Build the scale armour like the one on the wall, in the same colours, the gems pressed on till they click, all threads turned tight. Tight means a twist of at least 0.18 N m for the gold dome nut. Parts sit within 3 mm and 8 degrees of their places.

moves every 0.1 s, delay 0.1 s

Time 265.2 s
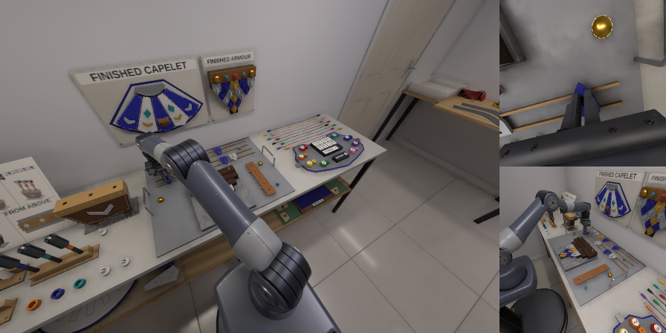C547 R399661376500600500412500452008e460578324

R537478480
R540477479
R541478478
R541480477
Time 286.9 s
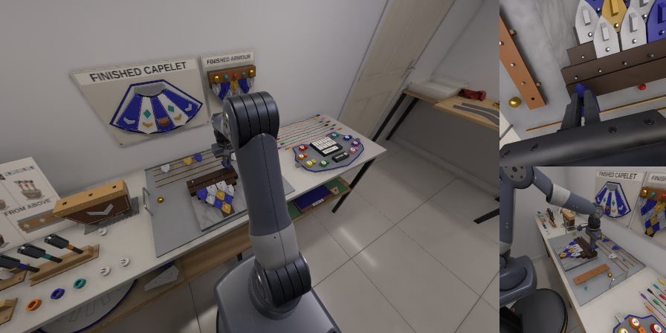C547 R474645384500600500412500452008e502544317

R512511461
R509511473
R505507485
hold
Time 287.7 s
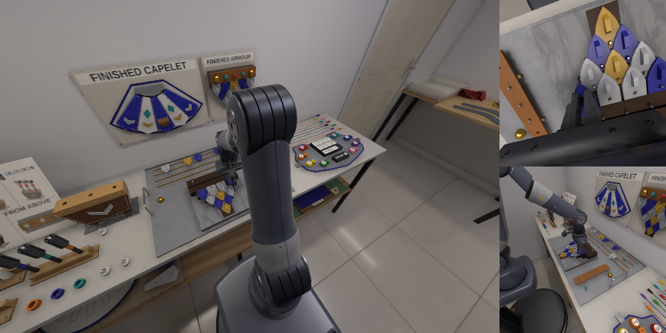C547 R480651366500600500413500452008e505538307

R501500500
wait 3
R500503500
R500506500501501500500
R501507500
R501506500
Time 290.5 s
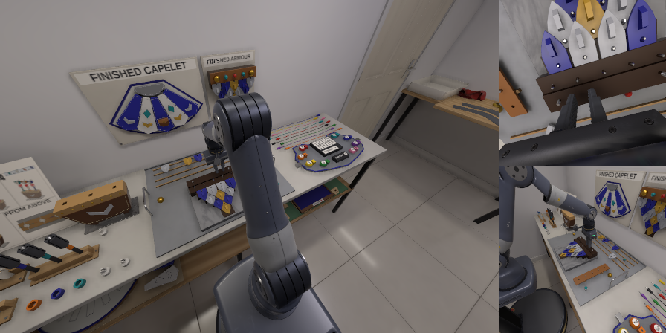C547 R462650384498600504412500452021e497545317

R466506535503500501500
R466509536503500502500
R465509535503500502500
R465510535503500502500
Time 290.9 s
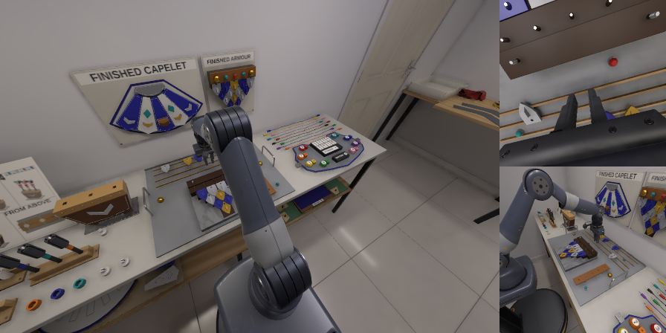C547 R446653399496600508412500452021e488557328

R466509535503499502500
R467509534503499502500
R472507528
R481504520502500501500
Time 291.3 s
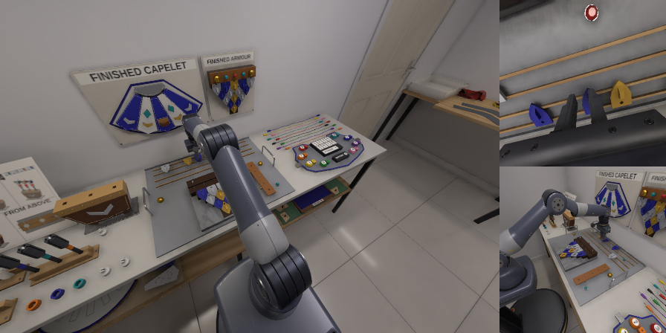C547 R431658414494599511413500451021e479575338

R491501511
hold
R500499500
hold
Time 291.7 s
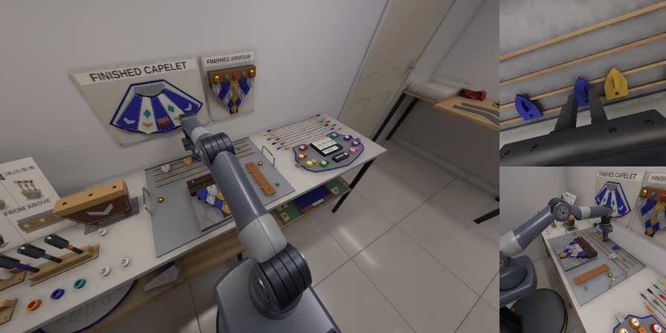C547 R427659418494599512413500451021e476585341

hold
R501504499500501501500
R501509499
R501510500
R500508500
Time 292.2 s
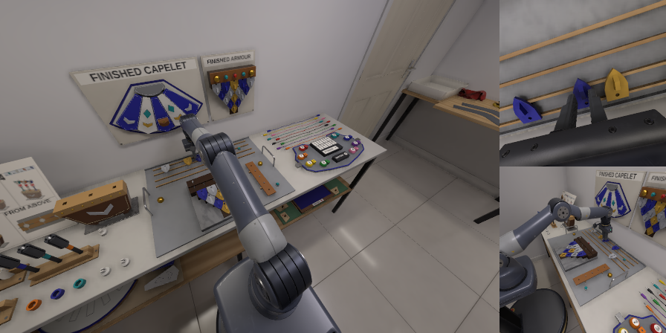C547 R427661418493599512412500452021e476585341

R500504499
R501502499
hold
hold
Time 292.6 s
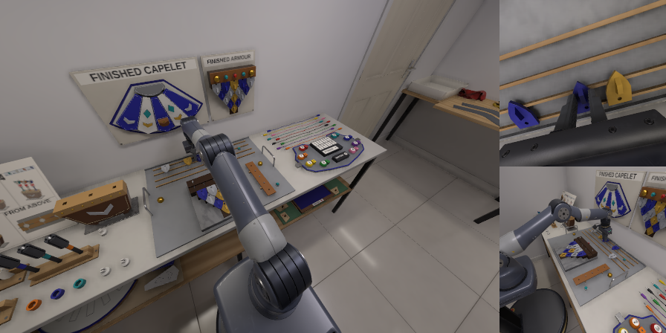C547 R427663418493599512412500452021e475586342

R501499499500500500486
hold
hold
hold
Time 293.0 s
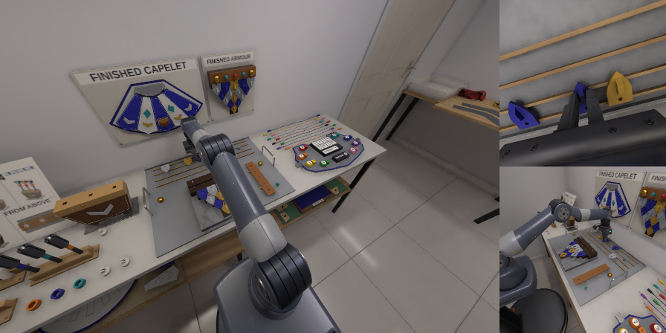C547 R427663418493599512412500452010e475586342

R501498499
R503492494
R506484486500500500497
R511480473
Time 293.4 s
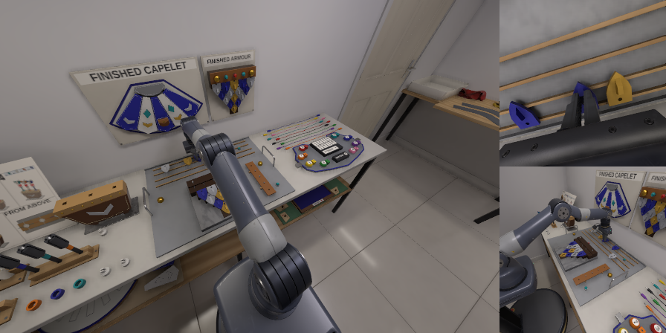C547 R427663418493599512412500452008e476584341

R515482461
R518483455
R519483454
R519483453
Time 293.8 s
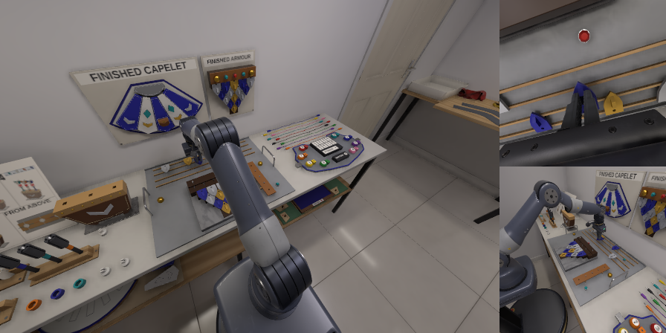C547 R433655402493599513412500452007e481565330

R519485453
R519489453
R519492452
R520496452
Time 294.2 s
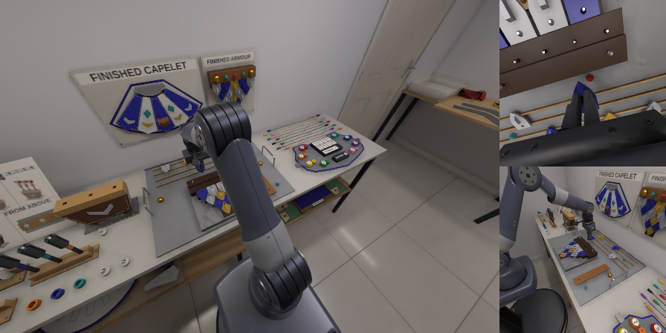C547 R441649382493599513412500452007e488548316

R519499453
R515502462
R511503473
R507502486
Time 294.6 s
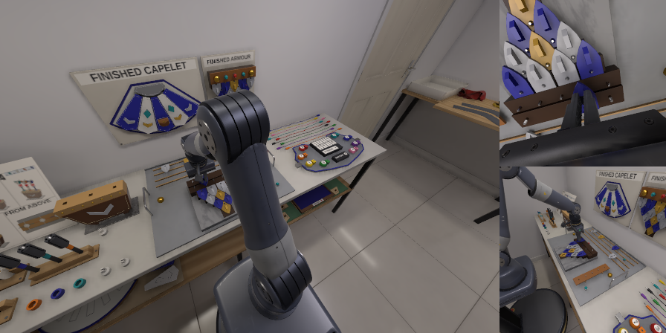C547 R449648363493599513412500452007e495539304

R503501495
hold
hold
R500501501499500499500
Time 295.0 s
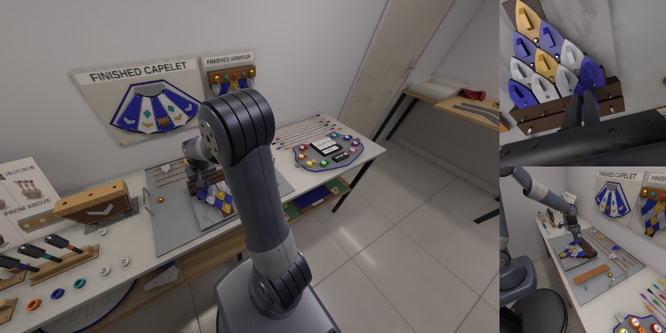C547 R451649359493599512412500452007e496538301

R500504501
R500506500
R501506499
R501506500
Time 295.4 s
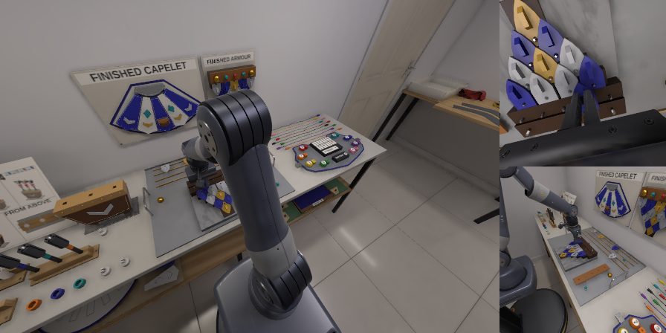C547 R450651359494599511412500452007e495539303

R501505500
R501503500
R501502500500500500514
hold
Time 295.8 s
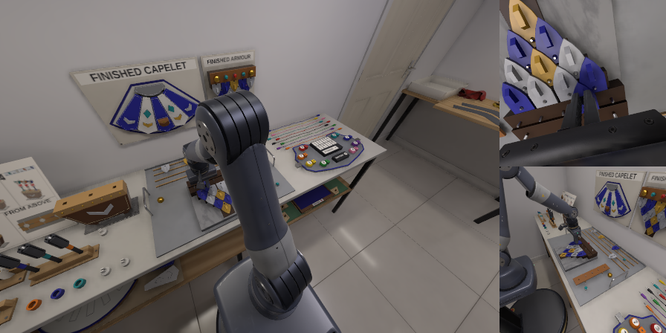C547 R450653359494599511412500452007e494540304

hold
hold
R500498499
R497491501
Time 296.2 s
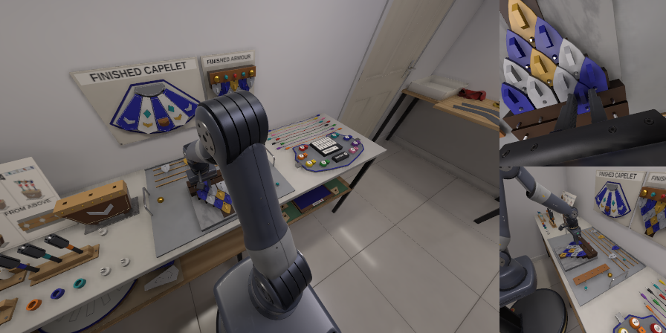C547 R451654360494599511412500452021e494540304

R492484505501500501500
R480485513502500501500
R467490520503500501500
R459496525503500502500
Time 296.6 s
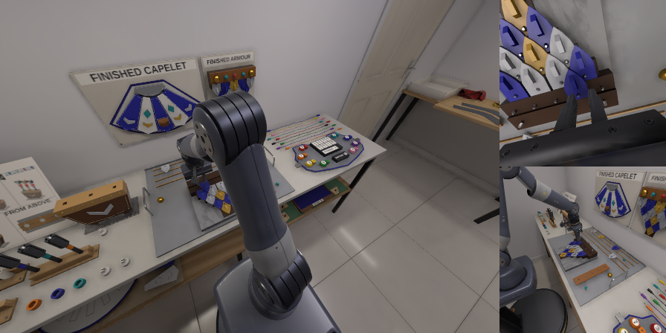C547 R446649362493599513412500452021e493540304

R458499526503500502500
R457504526503500502500
R457508526504500502500
R458510526504500502500
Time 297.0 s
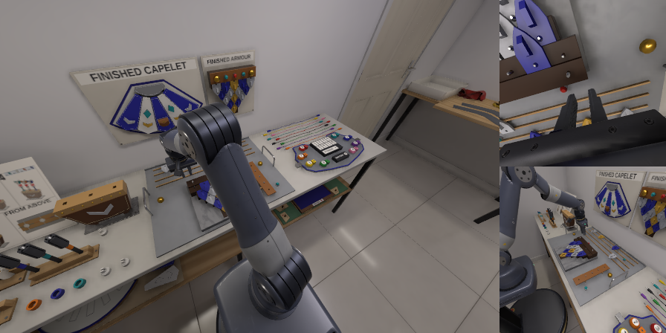C547 R425649375491598517412500452021e482548311

R458511526503500503500
R459511526503500503500
R458510526504499502500
R458510526504499502500
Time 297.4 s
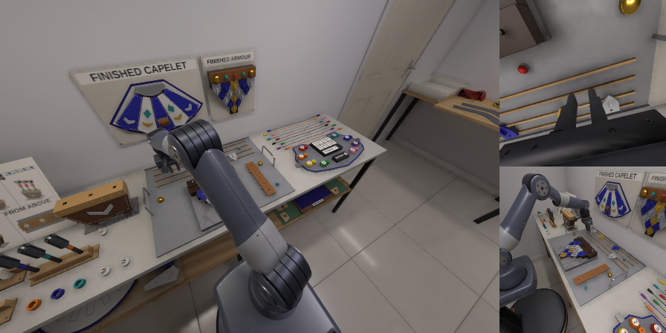C547 R406654386488597522412500452021e471562319

R460510525504500502500
R468508520503500502500
R477505514502500502500
R488501508
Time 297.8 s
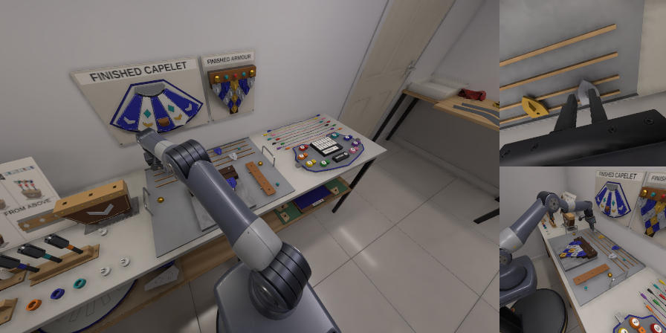C547 R391657395486596526413501452021e460580325

hold
hold
hold
hold
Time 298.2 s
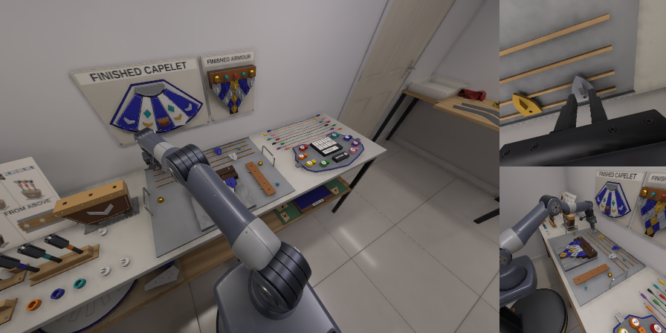C547 R387658397485595527412500452021e458585326

hold
hold
R502499499
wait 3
R501504500
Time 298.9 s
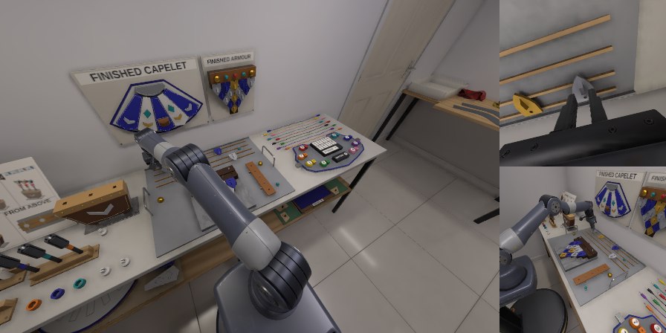C547 R388658396485595527412500452021e458585326

R501509500
R501510500
R501507500
R502504500
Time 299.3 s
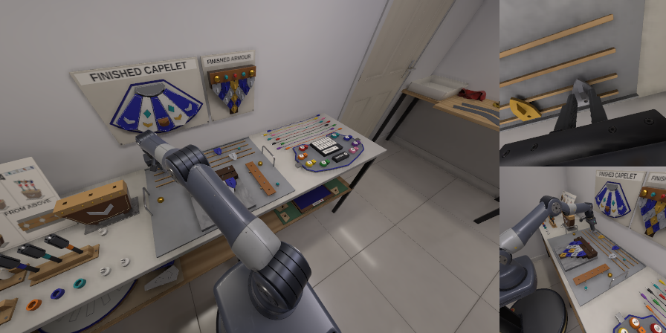C547 R388661397485595527412500452021e458586327

R502502500
hold
R501500499500501500485
hold
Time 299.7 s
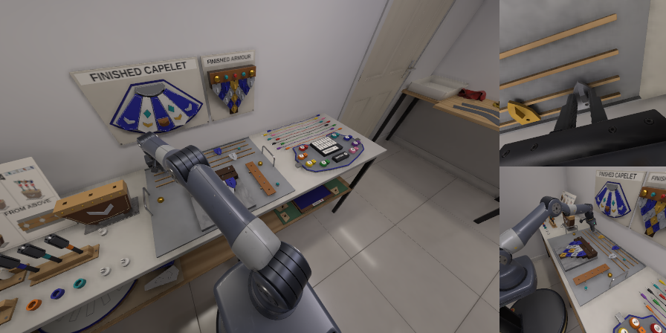C547 R388663397485595527412500452021e458587327

hold
hold
R502497499
R507491495
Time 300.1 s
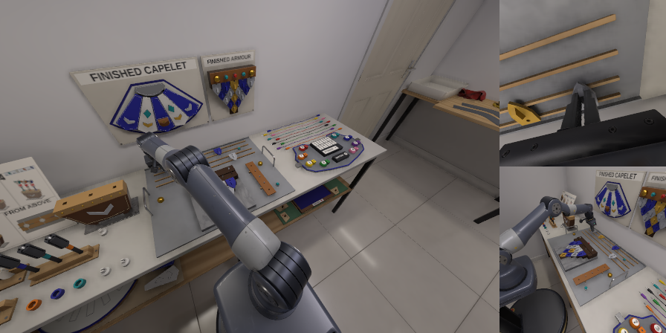C547 R388663397486595527412500452007e458587327

R514484490
R525481480
R536482471
R542482466
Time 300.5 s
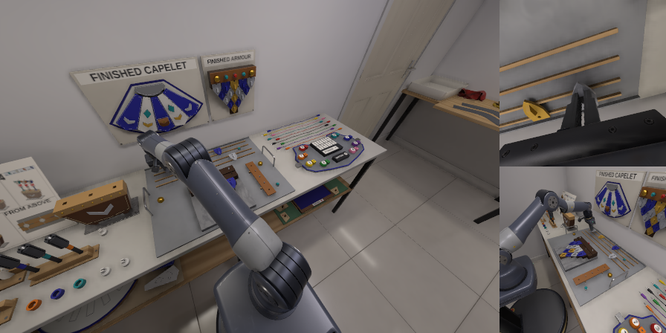C547 R393658392485595527412500452007e462575323

R542483466500500500500
R542484465
R542485466
R542485466
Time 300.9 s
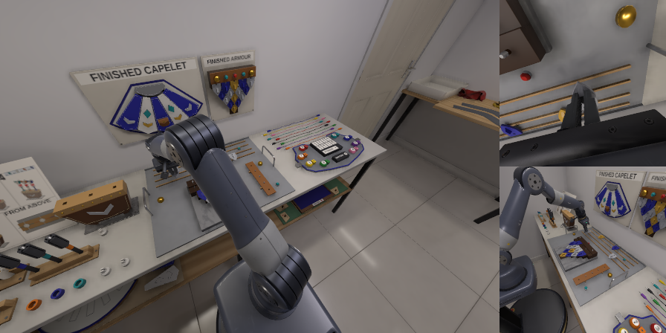C547 R411651378485595527412500452007e475554312

R542485466
R542490465
R541497466
R534505472
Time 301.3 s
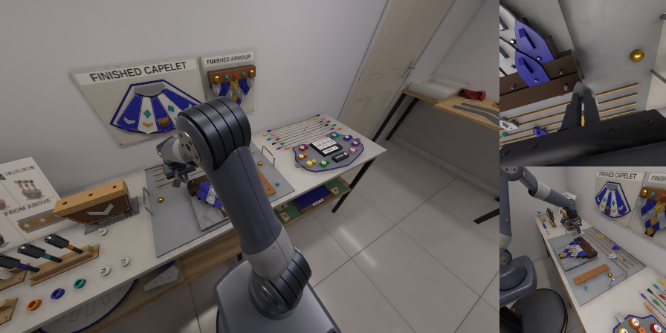C547 R429645363485595527412500452007e488540301

R524511480
R514509489
hold
hold
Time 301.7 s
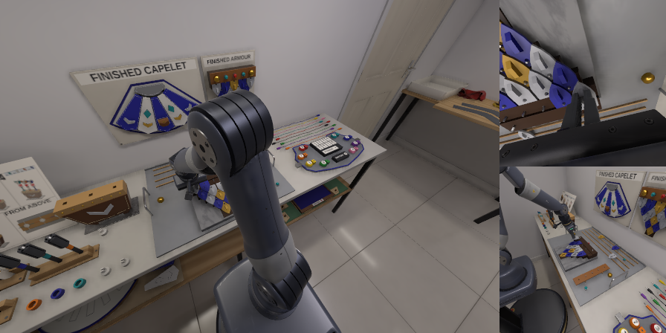C547 R440649354485595527412500452007e495536295

hold
hold
hold
R500500500
hold
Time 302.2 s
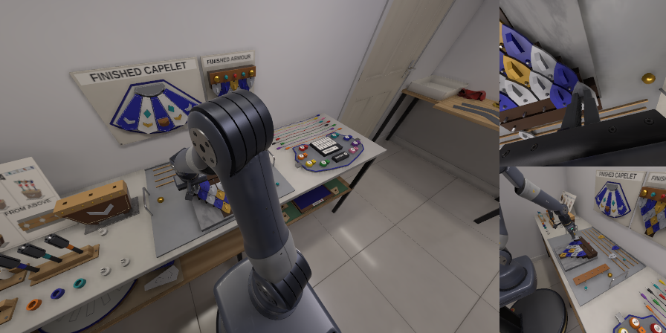C547 R441649354485595527412500452007e495537295

hold
hold
R500502500
R500505500
R500506500
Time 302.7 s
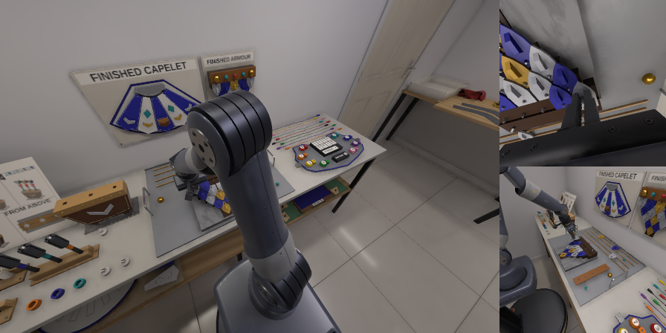C547 R440650354485595527412500452007e494537296

R501506500
R501506500
R501506500
hold
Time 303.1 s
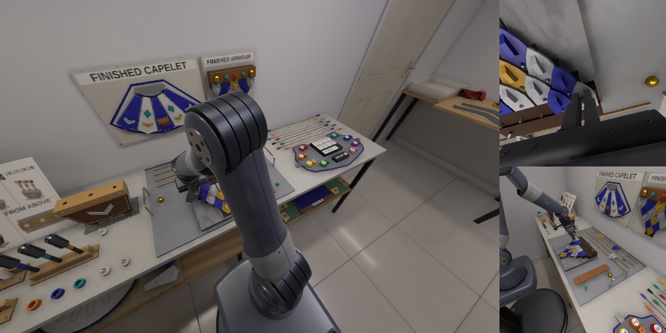C547 R440653354485595527412500452007e493538297

R501501500500500500514
hold
hold
hold
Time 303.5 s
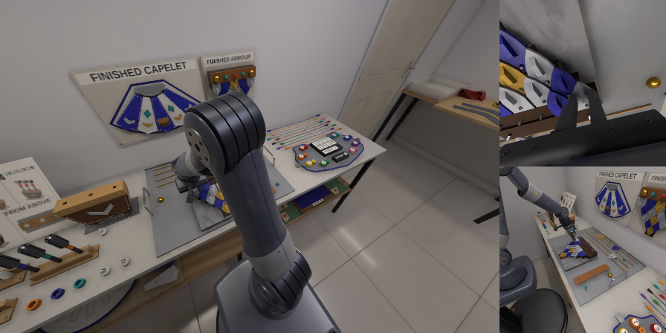C547 R440653354485595527412500452021e492538298

R500498500
R499490504
R496483510499499499500
R490483524498499499500
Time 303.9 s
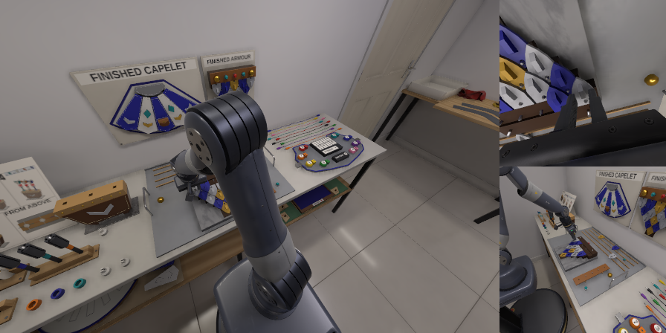C547 R440651355485595527412500452021e493538297

R484487538498500499500
R481496544497500499500
R480505546497500499500
R480511546498500499500
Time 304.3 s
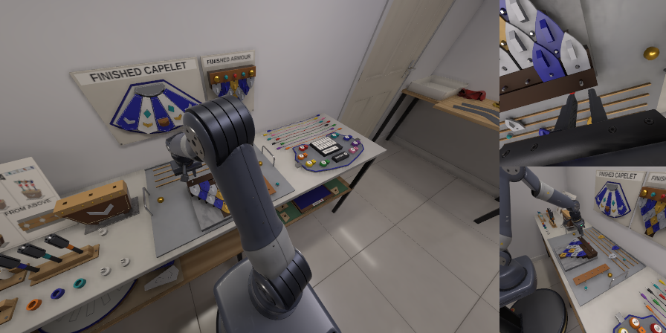C547 R432647372487597523413500451021e488542305

R480513546498500499500
R480513545498500499500
R481513546498500499500
R480513545498500499500
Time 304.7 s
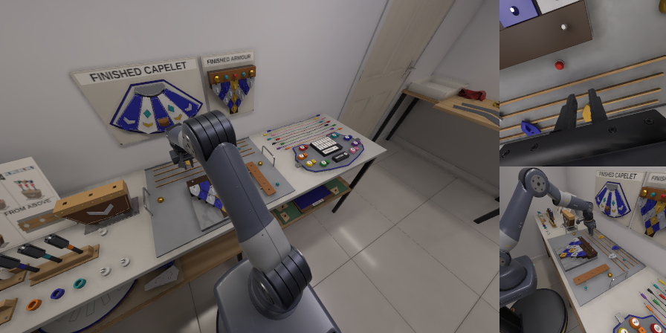C547 R424652389489598519413500451021e479557320

R481512543498500499500
R484509537
R489506527499500500500
R494501514
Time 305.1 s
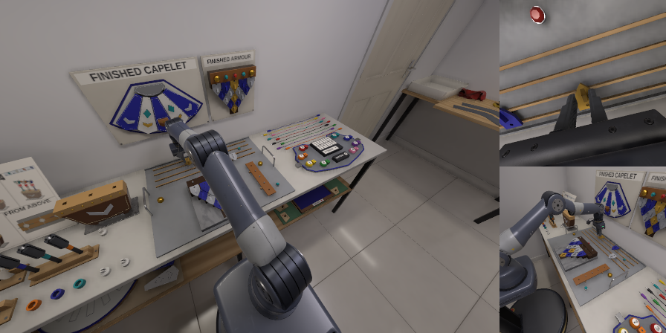C547 R416658407492598515412500452021e471578334

hold
R500498500
hold
R501500500
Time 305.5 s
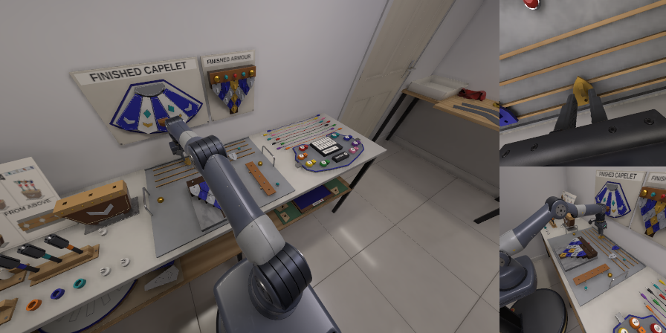C547 R414658411492599515412500452021e470585337

R501504499
R501509499
R501510499
R501507500
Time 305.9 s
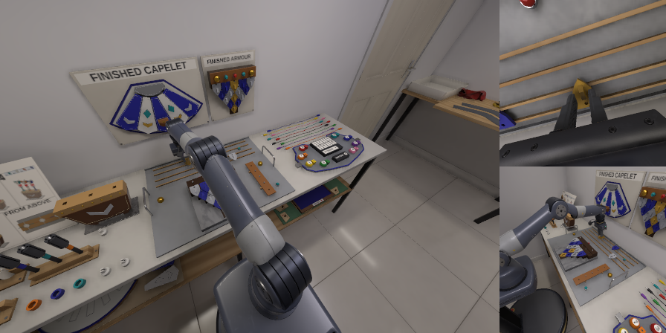C547 R414661411492599515412500452021e469585337

R501504500
R501503499
R501501499
hold
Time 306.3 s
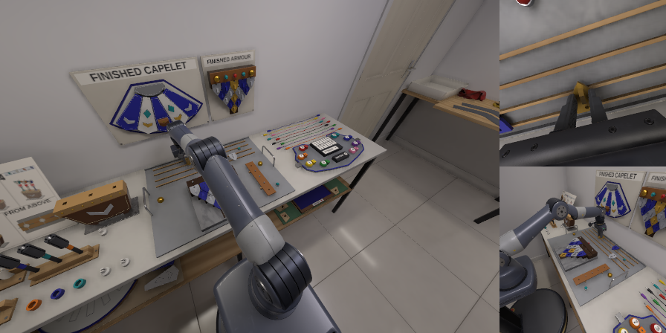C547 R414663411492599515412500452021e469586337

R501499500500501500485
hold
R501499499
hold
hold
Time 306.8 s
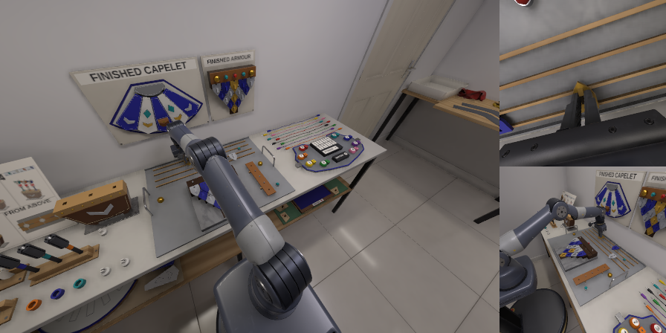C547 R414663411492599515412500452008e469586337

hold
R502498499
R506491495
R511484489
R522480479
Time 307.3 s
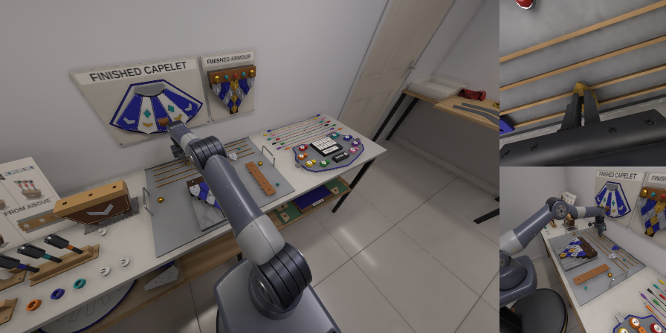C547 R415662410492599515412500452008e470584336

R532482469
R536482464
R537483463
R537484463
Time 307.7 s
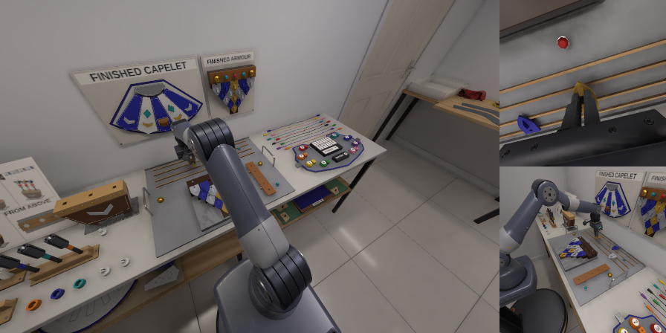C547 R425655400492598515412500452008e478563327

R536485463
R537489463
R538493463
R538497462
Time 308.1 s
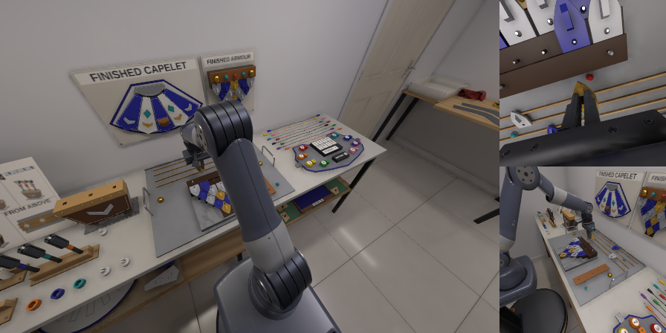C547 R443649383491598515412500452008e489547315

R536499463
R530501470
R523503478
R512503488
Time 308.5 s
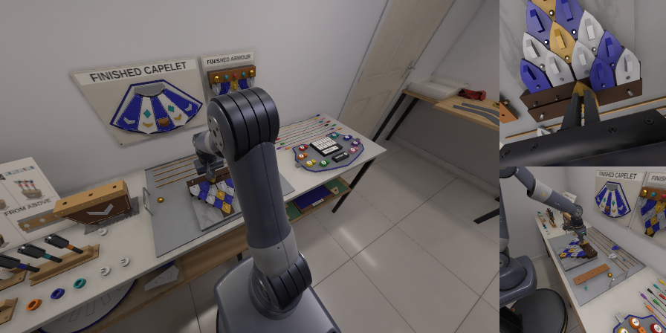C547 R458648368491598515412500452008e499538304

hold
hold
hold
R500502500500499499500
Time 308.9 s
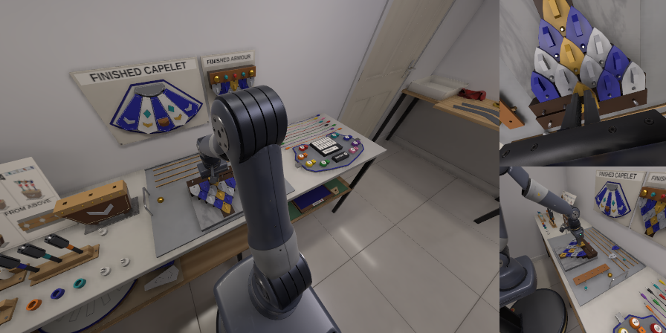C547 R461649365492599515412500452008e500537302

R500504500
R500506500499500500500
R501506500
R501506500500500500500
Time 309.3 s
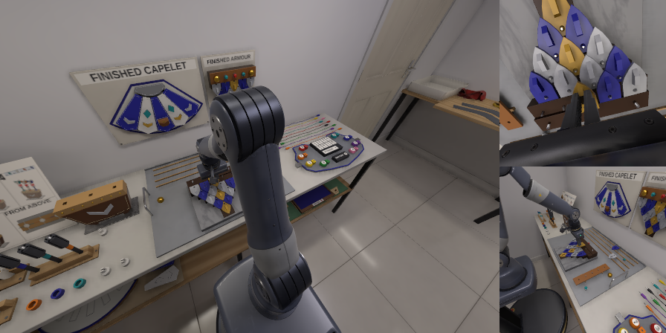C547 R460650365492599515413501451008e499538303

R501505500
R500504500
R500502500500500500513
hold
